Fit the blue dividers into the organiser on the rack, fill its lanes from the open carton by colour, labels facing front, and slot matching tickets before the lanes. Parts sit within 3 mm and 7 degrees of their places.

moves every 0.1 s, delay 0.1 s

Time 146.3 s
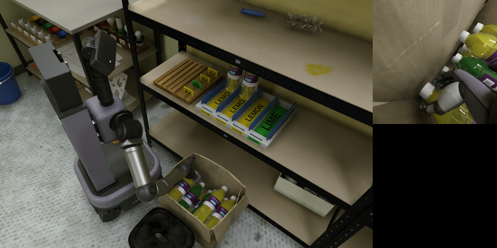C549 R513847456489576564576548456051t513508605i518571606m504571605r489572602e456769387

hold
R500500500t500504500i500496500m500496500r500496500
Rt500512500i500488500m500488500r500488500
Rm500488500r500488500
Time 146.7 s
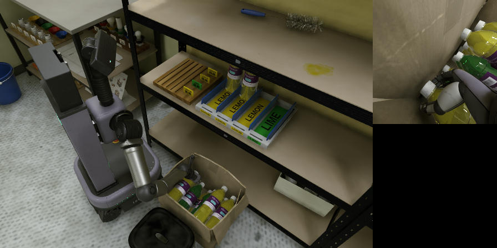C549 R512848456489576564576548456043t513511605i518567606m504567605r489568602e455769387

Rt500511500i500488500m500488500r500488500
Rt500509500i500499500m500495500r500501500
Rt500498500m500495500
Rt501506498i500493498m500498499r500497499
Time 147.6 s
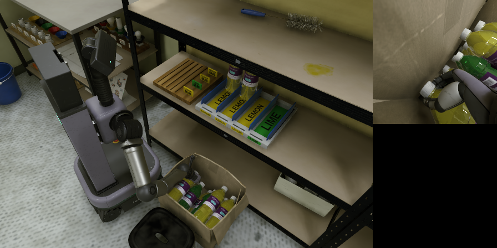C549 R513848456489576564576548456025t511521604i517560606m503557605r490564603e456769387

R500497500t505529489r500494499
R502489497501502498500e494497495
R504479492503503495500
R505468489504505490500
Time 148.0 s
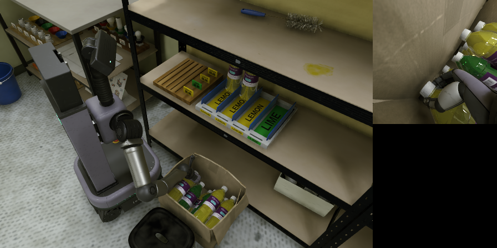C549 R513847456490576564576548456025t511521604i517560606m503557605r490564603e455769387

R505459487504505486500
R504453488504506482500e462493487
R504449488504507480500e458494489
R503448488505508478500t507529489e457494492
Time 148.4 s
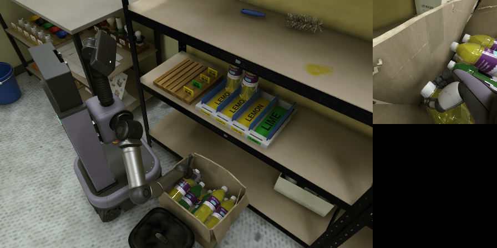C549 R515834452505573568580538454025t510521604i516560606m503557605r489564603e444765381

R502448489505509477500e459493494
R501450491505510477500e461496498
R501452493505511478500t509529489e462501503
R501456495506513479500e463507508
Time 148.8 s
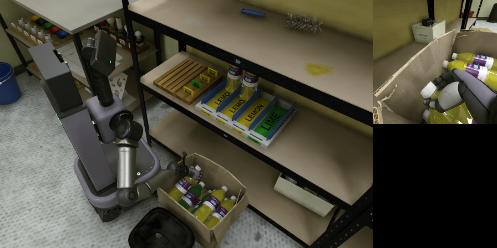C549 R516819448529565570583520447025t510520604i516559605m503557605r490564603e431763380

R501460497506514480500e469509510
R502467498507515481500e480509509
R502472500507516482500t509530488r499494498e491508507
R498477500508516482500e497506505
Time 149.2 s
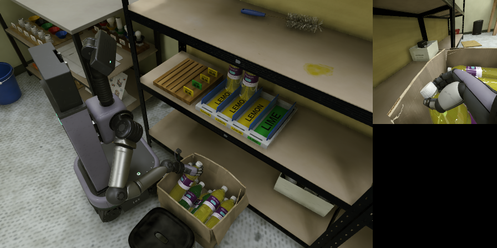C549 R517807447552552568577506436026t510520604i516559605m503557605r490564603e423766382

R491480499508516482500e498503503
R481484496508515481500t510531488i501481494m501492497e495499501
R473486494507513480500e493495499
R468487493506512480500e493495499
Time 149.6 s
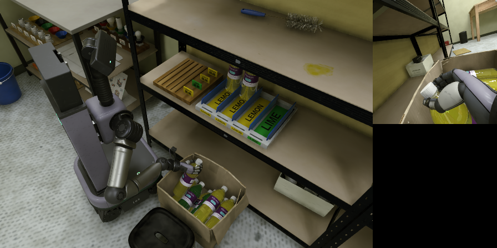C549 R514800445572534561565498424026t512519604i517558605m503557605r489564602e421766383

R466487493506511480500e494495498
R468483492506510481500e501494496
R475476490506509482500r500495499e511491492
R492465487504506486500e529481485
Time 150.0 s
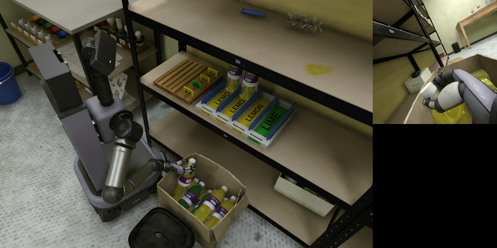C549 R504796442584513553554489417026t511519604i518558605m504557605r489564602e421764382

R508458487e543470479
R513465490501502496500e539473483
hold
hold
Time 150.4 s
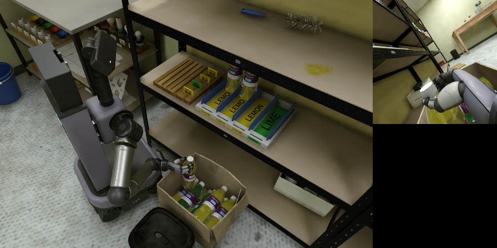C549 R506785438587503550550487414026t514519605i518558605m504556605r489563602e432756376

R501496500
hold
R500497501
hold
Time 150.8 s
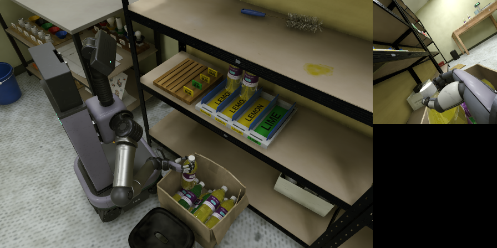C549 R506784438587503549549487414026t514519605i518558605m504556605r489563602e433755376

hold
hold
R504495498499500501500
R510491495499500502500
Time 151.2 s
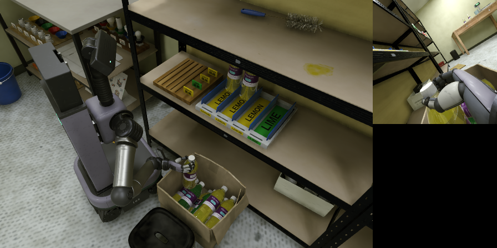C549 R506783438587503549549487414026t514519605i518558605m504556605r489563602e433755376

R521482490498501504500
R532475486497501506500
R543467481495501508500
R550462478494501509500e503473492
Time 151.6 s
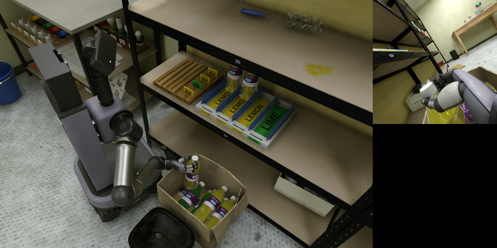C549 R512780435587507549549487414026t514519605i518558605m504556605r489563602e435751374

R553457476494501510500
R553453475494501510500
R551450476494501510500
R549447476495501509500
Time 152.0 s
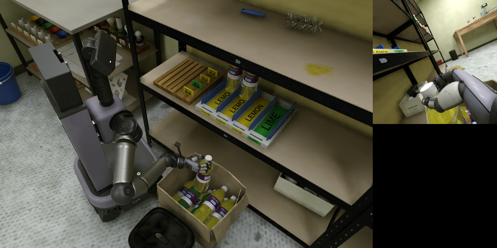C549 R530767427586521547550487414026t514519605i518558605m504556605r489563602e437741371

R544442478496500507500
R538436480498499504500
R530430483499498501500
R523427486500497499500
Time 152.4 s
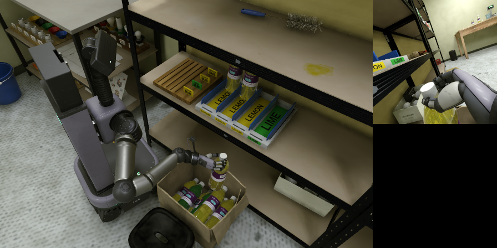C549 R545750420584530546551488415026t513519605i518558605m504556605r489562602e440736371

R515424488501496497500
R508423491503496495500
R501423493504495494500
R496423496505495492500
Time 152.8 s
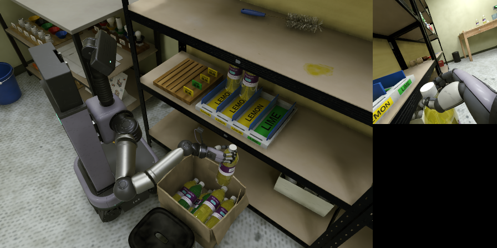C549 R550727416582527550554488417026t513519605i518558605m504556605r489562602e441732370

R491423497506494491500t506532487m500491496r500497500
R488424499506494490500
R486424500506494489500
R485425500506494489500e508494500
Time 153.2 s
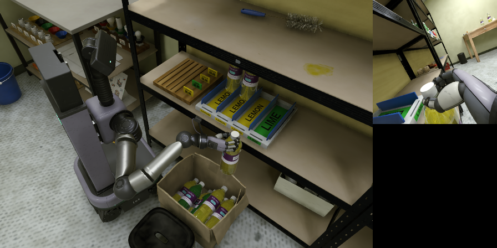C549 R548704415581516556558488420026t513519605i518558605m504556605r489562602e442730371

R485425501507494489500e514492501
R486426503507493489500
R491428510508492489500
R497433518508490489500
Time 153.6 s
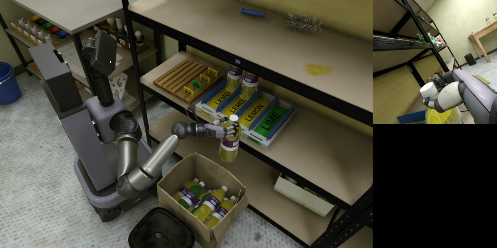C549 R543680416578503563563487423026t513519604i518559605m504556605r489562602e448728371

R510450533508488490500e550497513
R522470546507487491500
R530487551506489493500
R532495550504492495500
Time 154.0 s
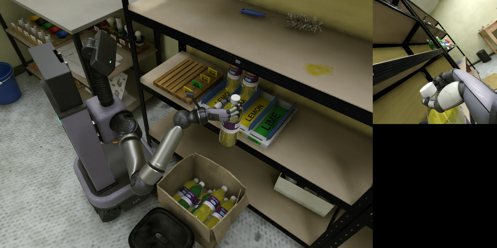C549 R546666424570492571570486430026t514519605i518559605m504556605r489562602e460727374

R531499545503495497500
R531499542502497498500
R530499539502499498500
R529498538
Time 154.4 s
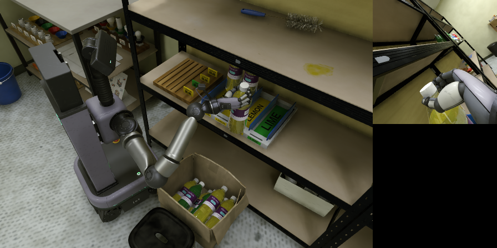C549 R556665439564486576574486434026t514519604i518559605m504556604r489563602e472725381

R527498535
R524497531501500499500t504532488m500492497
R518497524
R512497517501500499500
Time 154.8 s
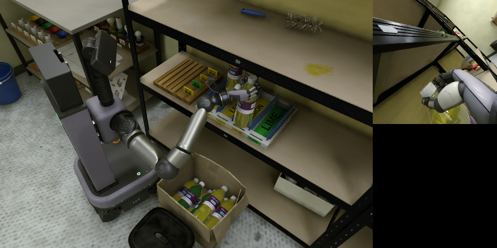C549 R567666451564484576574485435026t513519605i518559605m503555604r489562602e484723390

hold
hold
hold
hold
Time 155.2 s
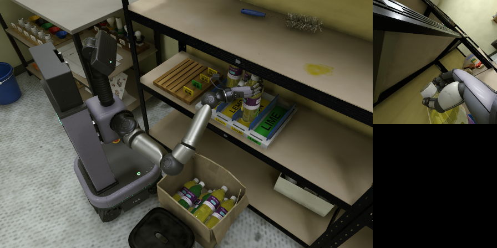C549 R569666455563484575574485434026t512519605i518559605m503556604r489563602e486723392

hold
hold
R497496501501500499500
R497495501
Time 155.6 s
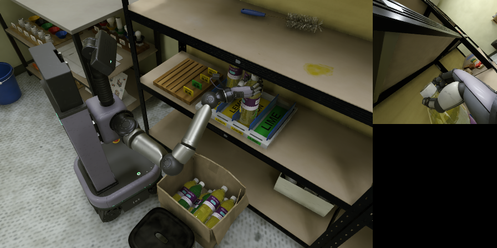C549 R569666454564484575574486434026t512519605i518559605m503556604r489563602e486723392

hold
R497496501
hold
R498497501
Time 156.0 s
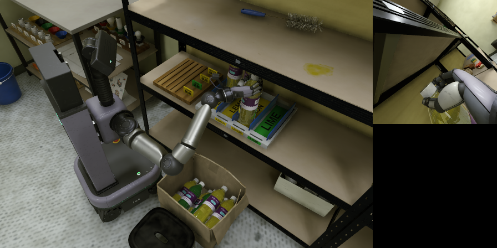C549 R569665455563483575574486434026t512519605i518559605m503556604r489563602e486723392

hold
hold
hold
hold
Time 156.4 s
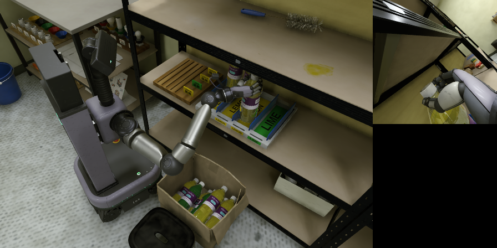C549 R569665455563483575574486434026t512519605i518559605m503556604r489563602e486723392

hold
hold
R496502498
R495506496
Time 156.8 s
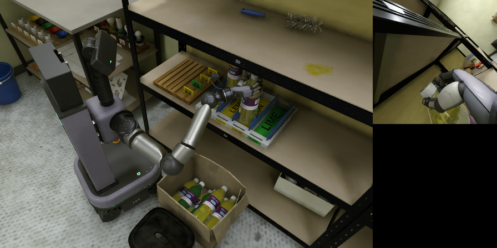C549 R569665455563483575574486434026t512519605i518559605m503556604r489563602e486723392

R495511496
R496511497
R498509501t506532487i499481494m501493498
R502510505
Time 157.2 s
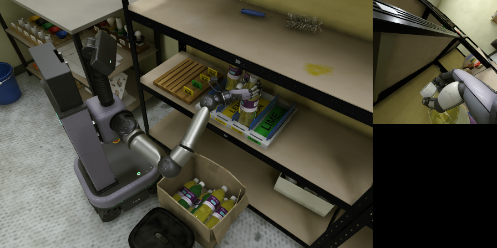C549 R567668453563482575574485434026t513519605i518559605m504556604r489563602e483724389

R505510507
R506511509t503524492i499485496m499494498r500496499
Rt501508499i499494499m499497499r500498500
Rt502499500i500501500m500501500r500501500
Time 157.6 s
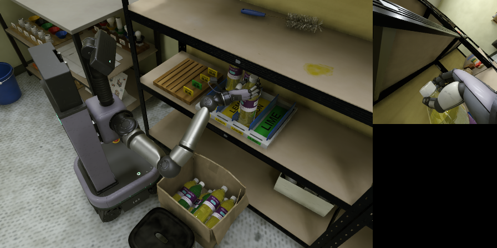C549 R568671455563483575574485434026t512520604i518559606m504556605r490563602e484724390

R498496502500500500500t502498500i501502500m501502500r500503500
Rt502498500i501504500m501504500r500504500
R499498501t502497500i501504500m501504500r500505500
Rt501490500i500510500m500512500r500510500
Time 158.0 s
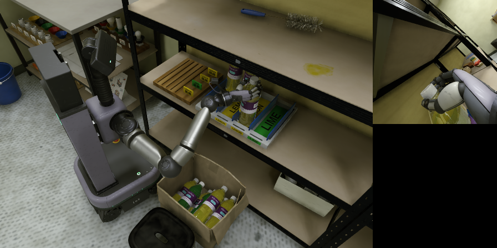C549 R569671456563482575574485434032t513516604i518562606m504559605r490566602e484724390

Rt500493500i499507500m499510500r500507500
Rm499507500r500502500
Rr500497500
Rt499500500
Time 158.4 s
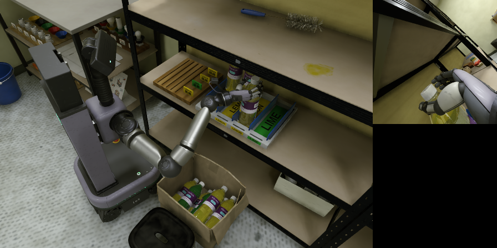C549 R569671456563483575574485434049t513508605i518570606m504570605r490573602e484724390

hold
R498500499t499496500i500505499m500505500r500504500
R491502491t500488500i500513499m500513500r500513500
R484505483500501501500t500485500i500515500m500515500r500513499
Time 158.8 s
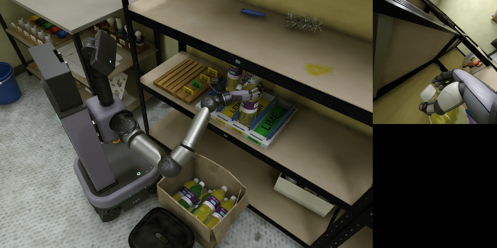C549 R568672456563483575574485434053t513507605i517572605m504572605r490573603e484724389

R480510481500506502500r500511499
R480515487501512505500
R485518497501517506500
R490521506502520508500
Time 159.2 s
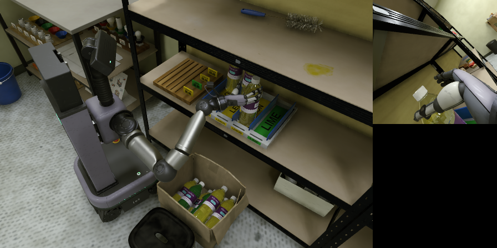C549 R563675450569484570569488429080t513493604i518586605m503585605r489586602e479725385

R493525510502522508500
R494530512502523508500
R493539512501523508500
R492547512501523508500
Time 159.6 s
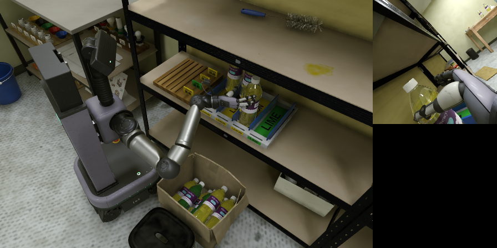C549 R561684452585490551551495414080t513493604i518586605m503585605r489586602e485724391

R491555511500523509500e522507523
R490556510500522508500e521510524
R492543507500516506500
hold
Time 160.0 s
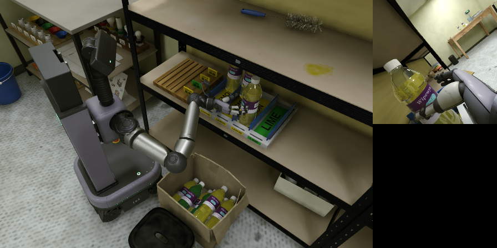C549 R559701455596498529529499404080t513493604i518586605m503585605r489586602e492727398

hold
hold
hold
hold
